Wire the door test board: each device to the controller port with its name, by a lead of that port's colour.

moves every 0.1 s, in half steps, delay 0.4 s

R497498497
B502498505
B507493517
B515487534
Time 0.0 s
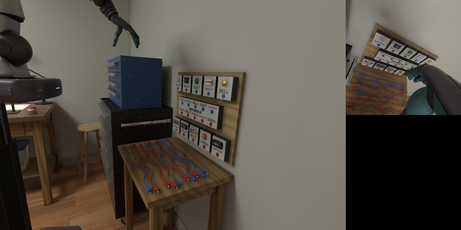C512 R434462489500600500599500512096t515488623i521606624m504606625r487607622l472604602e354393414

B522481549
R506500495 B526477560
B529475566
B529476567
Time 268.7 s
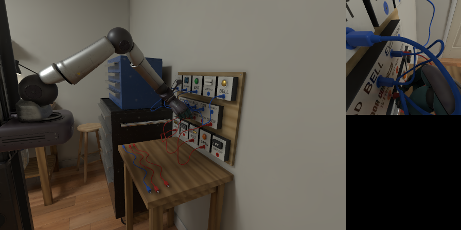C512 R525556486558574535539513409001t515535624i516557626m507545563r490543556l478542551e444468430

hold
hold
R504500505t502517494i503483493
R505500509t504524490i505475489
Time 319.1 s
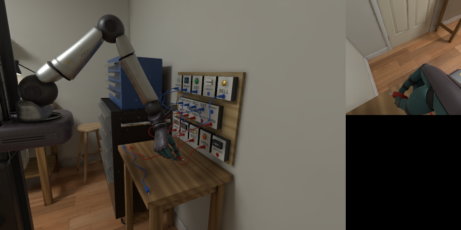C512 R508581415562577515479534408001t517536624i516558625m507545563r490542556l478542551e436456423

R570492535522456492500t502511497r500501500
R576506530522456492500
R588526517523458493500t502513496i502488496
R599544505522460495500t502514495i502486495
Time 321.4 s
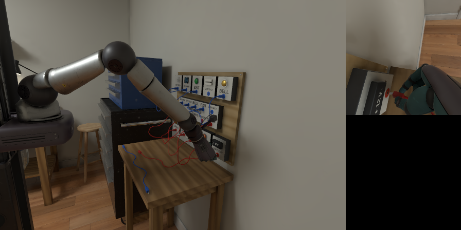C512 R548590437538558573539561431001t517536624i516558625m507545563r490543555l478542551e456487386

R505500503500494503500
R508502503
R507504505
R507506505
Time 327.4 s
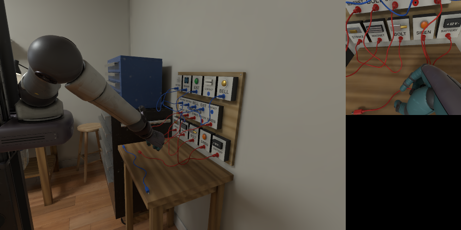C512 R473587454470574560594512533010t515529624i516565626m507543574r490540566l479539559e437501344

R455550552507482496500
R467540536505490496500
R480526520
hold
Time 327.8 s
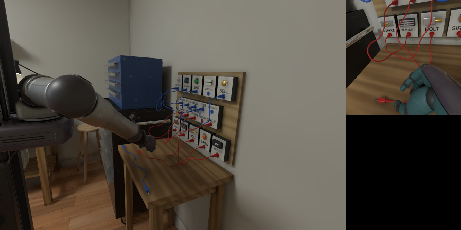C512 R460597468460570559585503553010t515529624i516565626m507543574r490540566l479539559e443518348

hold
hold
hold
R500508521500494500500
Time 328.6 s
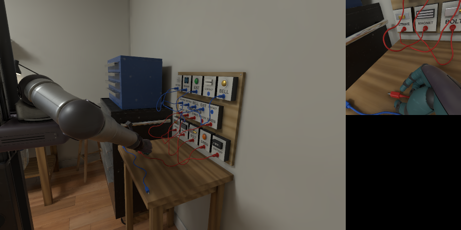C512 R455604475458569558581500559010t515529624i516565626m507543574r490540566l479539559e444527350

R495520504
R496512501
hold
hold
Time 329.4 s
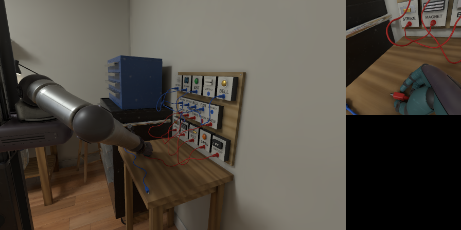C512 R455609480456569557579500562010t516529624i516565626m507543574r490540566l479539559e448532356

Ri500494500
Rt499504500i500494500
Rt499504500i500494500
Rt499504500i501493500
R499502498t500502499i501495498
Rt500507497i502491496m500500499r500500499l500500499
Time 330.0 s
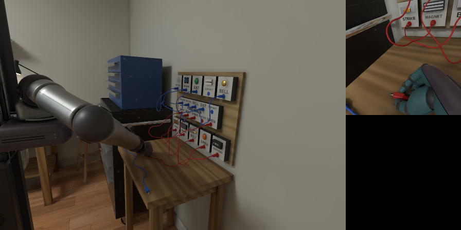C512 R455609480456569557579500562003t516533624i516560626m507543574r490540566l479539559e448532356

Rt500512495i502487494m500500497r500500497l500500497
Rt500514495i502486494
R500496500i502487496m500500497r500500497
R502478499498502501500m500500497r500500497l501501498
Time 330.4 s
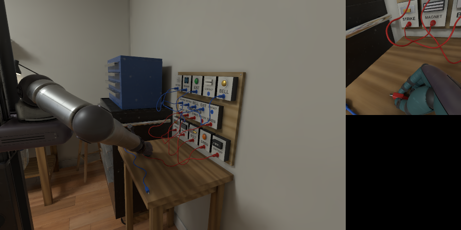C512 R455609480456569557579500561001t516534624i516557626m507543574r490540566l479539559e448532356

R505456496497506503500t500511497i502489496m500500497l501501498
R514436488495516504500t500507498i501493497m500500497r500500497l501501498e480484467
R526428481492528507500t500505499i500494498m500500497r500500497l500500498e463506450
R538432473492538509500t501506499m500500497r500501498l500500498e452528444
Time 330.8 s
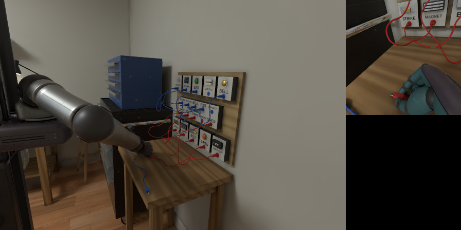C512 R455609480456569557579500561000t516535624i516556626m507543570r490540562l479539556e448531356

R542438469491544511500i501494498m500501498l500501498
R546446468490548513500r499502499l500501499
R548452467492550515500
R548456467492550515500
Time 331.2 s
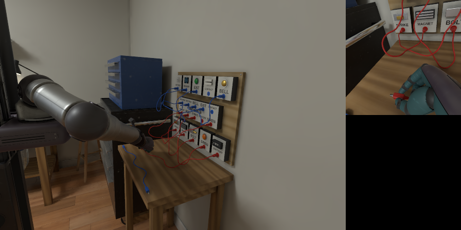C512 R459599478461570560586505551001t515534624i516557626m507544566r490540559l479540553e443530350

R548458467493548514500e481526490
R549458468495548515500
R551460467495548515500
R552462469497550515500
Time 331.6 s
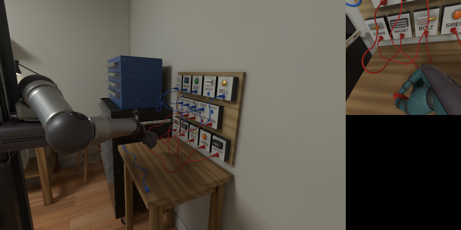C512 R467591473472570565596514525002t516534624i516557626m507545565r490542558l478541552e437536345

R552464469497550515500e507504508
R555466469499550517500e509504511
R555468469500548516500e512500514
R558470469502548517500e515496514
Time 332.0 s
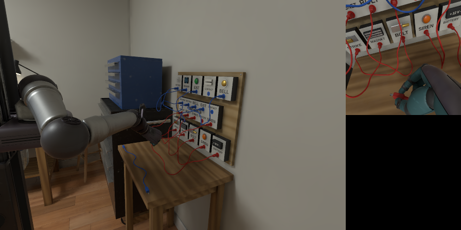C512 R475585468483571569597522502002t516534624i516557626m507545565r490542558l478541552e436537344

R559474471503548516500e518496521
R562476474503550516500e521498521
R564480477506550516500
R568482481506548516500
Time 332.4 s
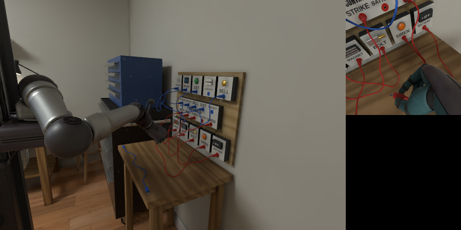C512 R486579462497570572591532473002t516534624i516557626m507545565r490542558l478541552e438537346

R571482487507548515500
R573480496507548515500e536496545
R573474506509550513500e542496559
R577466516510550512500e546492566
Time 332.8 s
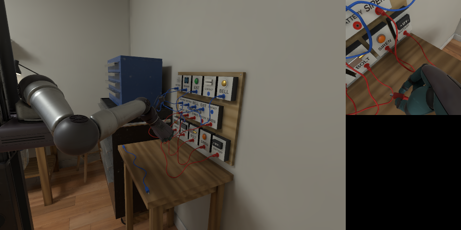C512 R497576458511568573576541450002t516534624i516557626m507545565r490542558l478541552e441537350

R579458527510550512500e551480575
R581446536512546511500e552472582
R582434543511542509500e552464592
R576432543510534505500t500507498i501491498
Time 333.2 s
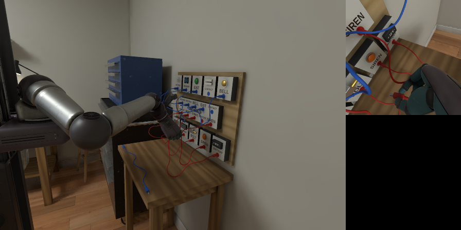C512 R510572458525566571557550434002t516534624i516557626m507545565r490542558l478541552e448536358

R565434539507524502500t500509497i501490497m500500499r500501499
R550444531504514502500t500510497i502488496m500500498l500500499
R538456523503508500500t501512496i503487495r500501498
R522470513t501508498i502491497
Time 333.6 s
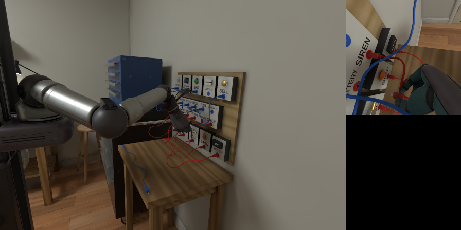C512 R524563464538564567537557426002t516534624i516557626m507545565r490542558l478541552e456531371

R511484507t501507499i501493498r500501500
Rm500500501r500500501l501500501
hold
Rt501508498i501491498m500500502r500499501
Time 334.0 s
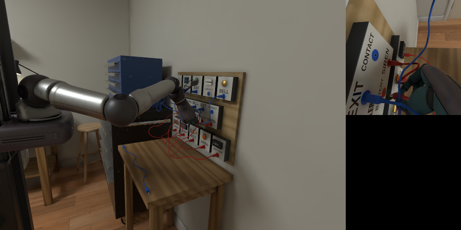C512 R531556469542562566531558425001t515534624i517556626m507545564r490543556l478541552e459526379

hold
hold
R499500498t500509498i501490497
hold
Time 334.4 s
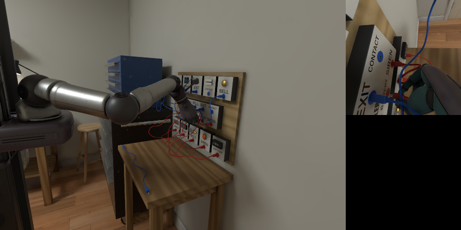C512 R532555469542562566531558425002t515534625i516557626m507545565r490542558l479541552e459526379

hold
R503500495498504501500
R508502493500508503500
R509502495
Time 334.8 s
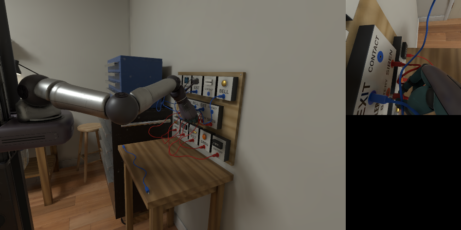C512 R532555469542562566532558425001t514534625i516556627m507545566r490542558l479541552e459526379

R507506499498504501500
R505508503
R505510506
R505506506
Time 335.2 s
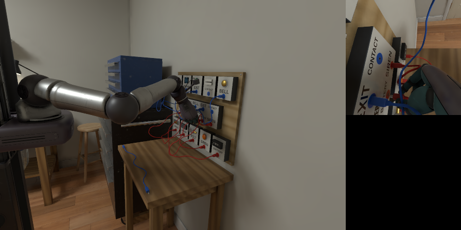C512 R533555468543562565529559424001t514534625i516556627m507545566r490542558l479541552e460525380

R505500506
hold
Rt502511497i502488496
Rt503513496i502487495m500500499r500501499
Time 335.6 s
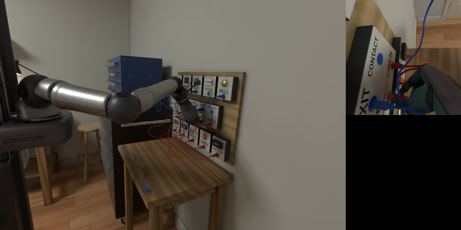C512 R534557469544563564528558424001t514534625i516556627m507545566r490542558l479541552e460526381

Rt503514496i503485495m500500498l500500499
Rt503515495i503484494r500501498
Rt503516495i503483494m500500498
Rt503517494i502482493
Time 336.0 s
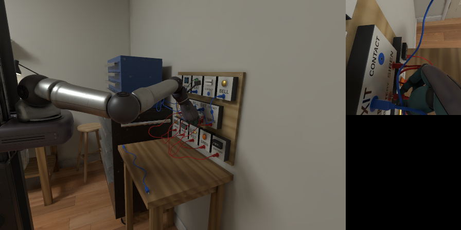C512 R534557469544563564528558424001t513534625i516556627m507545566r490542558l479541552e460525382

Rl500501499
hold
hold
R502498506t504519494i504479492
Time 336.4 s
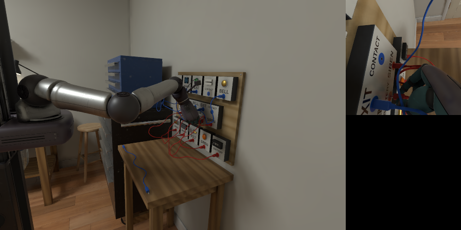C512 R535557469544563564528558424000t513535625i516556627m507545563r490543556l478541551e460525382

R506496510t505527489i506472487
R509496513t505528489i506471487
R511496516i506470486
R514496517
R516496518
R514498520
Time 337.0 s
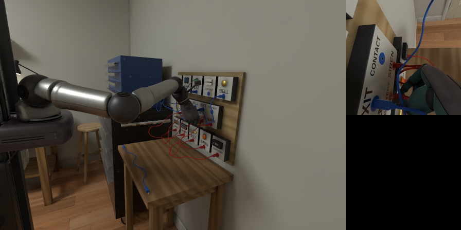C512 R535557469544563564528558424000t512536624i516556627m507545563r490543556l478542551e460525383

R511502519
Re504508520
hold
hold
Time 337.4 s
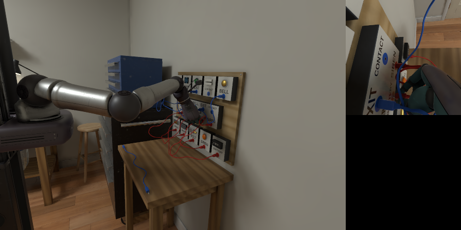C512 R536556470544563564528558423000t509538624i516558627m507545563r490543556l478542551e461524384

hold
hold
hold
hold
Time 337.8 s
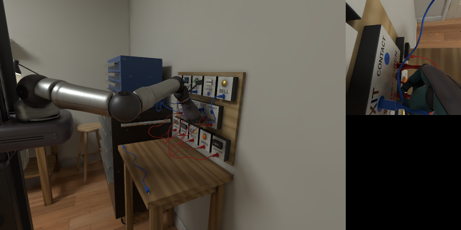C512 R537556470544563564528558423000t507539623i516558627m507545563r490543556l478542551e461525385

hold
hold
hold
hold
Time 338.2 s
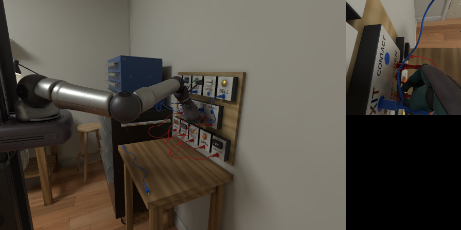C512 R537556470544563564528558423000t507539623i516558627m507545563r490543556l478542551e461525385

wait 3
R504500507i506469486
R501502502500500500500t509515495i504478491m500500502r500499502l501499502
R495504497502496499500t508500500i501495497m500499507r500498506l501497504
R488506495502492496500t508491501i500506498r500499506l500498506
R482506494503490495500t508490501i499508498r500499504l500499504
R477506491503490495500t506491500i499509499m500500502r500500502l500500502
R474504488503488492500t503493500i498507500m499500502r500500502l500500502
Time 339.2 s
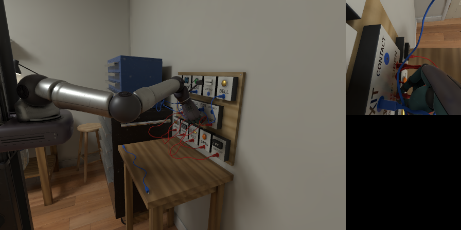C512 R536556470544563564528558423000t508538623i516558627m507544565r490542558l479541552e461526384

R477504488503488492500r500500502
R484504490t499500500m500500502r500500502
Rt498502500m500500502r500500502l501500502
Rt498503500i499500500m500500502
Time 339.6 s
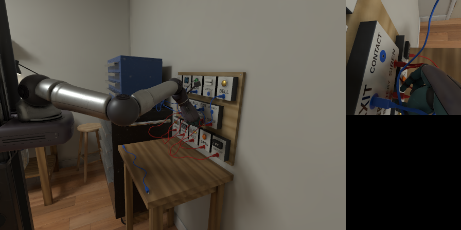C512 R534558470542561567534558426013t517527624i515566625m507544570r490541563l478540557e459528379

Ri500499500m500500502r500499501
R497498500i500498500r500499501
Ri500497500
hold
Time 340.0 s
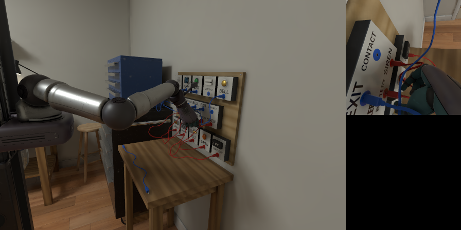C512 R532558468541559569538558428013t515528624i515568625m506543573r490541565l479540559e458529376

Ri500498500
R497498500
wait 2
R497496500502500499500t500504500i500496500
hold
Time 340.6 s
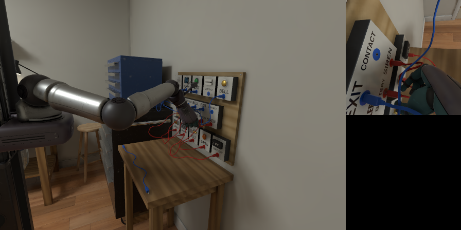C512 R532558468541559569538558428010t515529624i515565625m507543574r490540566l479540559e458529376

Rt500504500
Rt500504500i501496500
Rt500504500i501496500
hold
Rt500504500i500496500
Rt500504500i500501500
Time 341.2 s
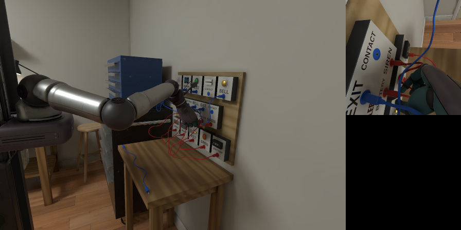C512 R531558469541558570538558428004t515533624i515561625m506543574r490540566l479540559e458529376

Rt500504500
R501496502t500506498i501494498
R504494505t501506498i501491498m500500498r500500498l500500498
R507492508m500500497r500500497
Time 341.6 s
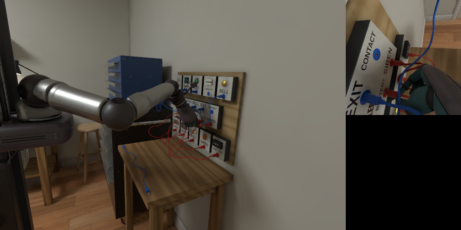C512 R531558468541558570538558428000t515536624i516557626m506543574r490540566l479540559e458529375

R509492511m500500497l500500497
R510492515t501506498m500500497r500500497
R514494517t502506498i502491497r500501498
R516494518
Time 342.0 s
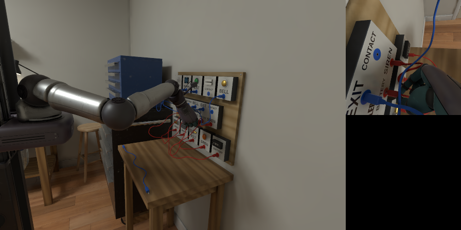C512 R532558469541559570538558428000t514538624i516557625m506544573r490540565l479540559e458529376

R516496515t505508498i502490497
R516494515t506510497i501488496
R516496515t507511497m500500499l500500499
Rt509512497i503485495
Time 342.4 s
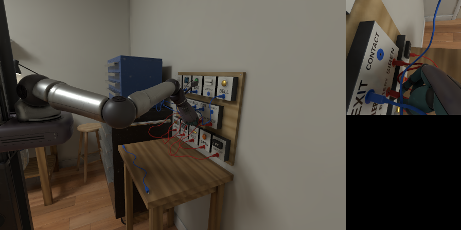C512 R533557470541559570538558428000t510537624i516558626m507544570r490541562l479540556e459528378

Rt510513497
Rt510514497i503483494m500500499r500500499
Rt510515496i503482493
Rt511516495i503480492m500500499l500501499
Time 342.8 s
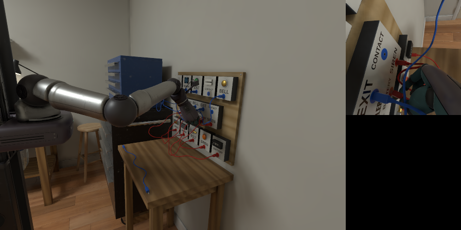C512 R534556471541559570538558428000t506538623i516559626m507544569r490541562l478540556e459527379

hold
R508502506t511515496i503482493
R504504499502500499500t511505499i502491497m500500502r500500502l501500502
R499508493t510494501i500502499r499501503l501498503
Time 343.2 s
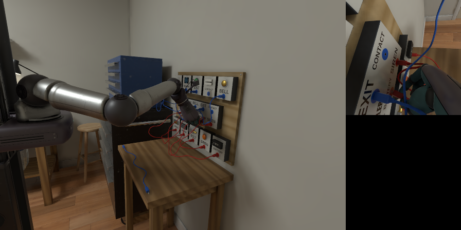C512 R534556471541559570538558428000t505538623i516559626m507544568r490541561l478540555e459527379

R493508492t510491501i500507499r499500504l500499502
R488508492t510492501i499508499m500500502r500500502l500500502e494514487
R480504488t505494500i499507500m500500502r500500502l500500502
R480500488t501498500i499505500r500500501
Rt499500500m499500502r500499501
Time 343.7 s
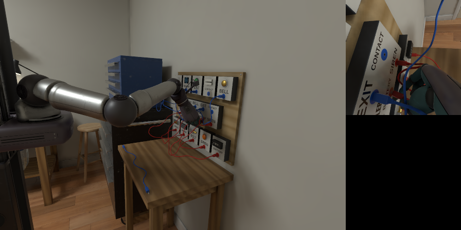C512 R534557470541559570538559428002t510534624i516559625m507544570r490541563l479539557e459528378

R492500497r500499501l500500501
Ri500500501m500500502
Ri499499501
hold
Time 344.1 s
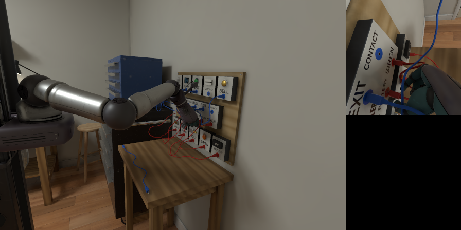C512 R532558469541558570538559429012t517528624i515567625m507544572r490541565l479539559e458529376

Ri500498500
Rt500504500i501493500
R500496503
R501496504502500499500i501493499
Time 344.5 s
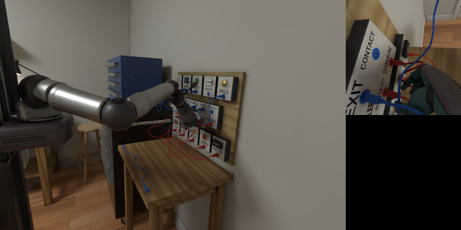C512 R531558469541558570538559429012t515528624i515567626m507544574r490540566l478539560e458530375

R501496504t500503500i501493499
Rt500503500i501494500
Rt499503500
Rt500504500i500502500
Rt500505499i501493498
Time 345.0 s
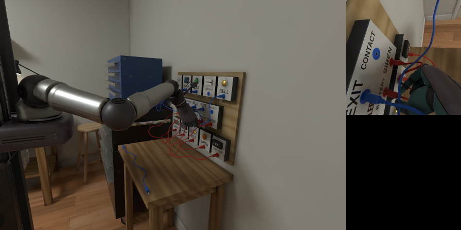C512 R531558469541558570538559429004t515532624i516559625m507544574r490540566l478539560e458529376

Rt501507498i501490497m500500498r500500499l501500499
R502498499r500500498l501500498
R503498500m500500497r500500497
R507496502t501507498l500500498
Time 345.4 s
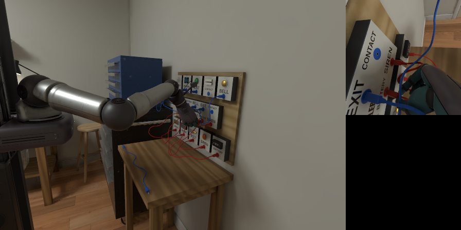C512 R531558469542558570538559429000t515535624i516557626m507544574r490540566l478539560e458529376

R508494506
R511494509i501491497
R513494512t502509497i502489496m500500499r500501499
R515494514
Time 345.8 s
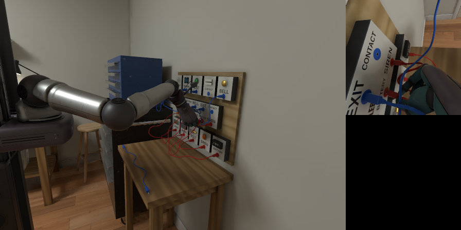C512 R532558469541558570538559429000t514535624i516555626m507544571r490540563l479539558e458529376

R515494514t505511497i503487495m500500498r500501499l500501499
R516494515t506512497i503485495r500500499
R517494517t507513496i503484494l500501498
R516496515t508514496i502483493m500500499r500500498
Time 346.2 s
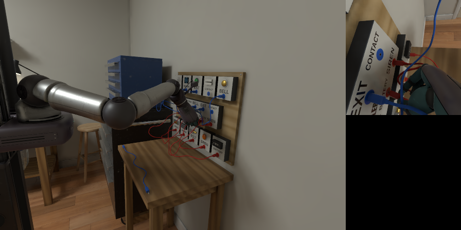C512 R533557470541558570538559429000t510535623i516555626m507544570r490541562l479539557e458529377

Rt509515496i502481492m500500499
R512498514500498497500t510516496i502480492
R512500514t511517495i504479491m500500499
hold
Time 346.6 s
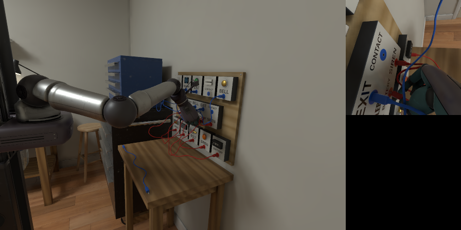C512 R534556470541558570538559429000t506536623i517556626m507544569r490541561l478540555e459528379

Rt511519494i504477490m500500498r500501499l501500499
Rt512520493i505476489
Rt512521493i505475489r500501498
R509502508t511519494i504478490r500500499
